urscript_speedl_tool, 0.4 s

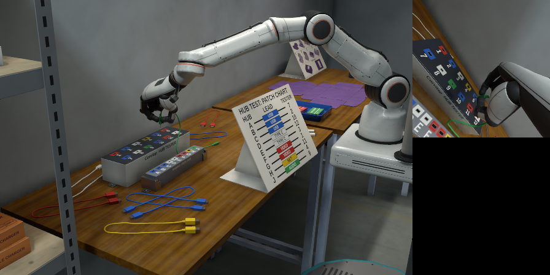R -159 521 1526, 6 92 39, -93 -9 36, 0, tips 25 53 154, 27 78 157, 9 65 88, -14 61 79, -31 59 72. Base. Camera 1560, 0 36 93, 100 -1 0

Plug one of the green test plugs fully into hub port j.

speedl(in_tool([-0.106, -0.182, 0.133, 0.49, -0.49, 0.99]), a=5)
rq_move(255)
set_thumb([0.000, 0.000, 0.000])
set_index([0.000, 0.000, 0.000])
set_middle([0.000, 0.000, 0.000])
set_ring([0.000, 0.000, 0.000])
set_little([0.000, 0.000, 0.000])
set_base([0.000, 0.000, 0.000])
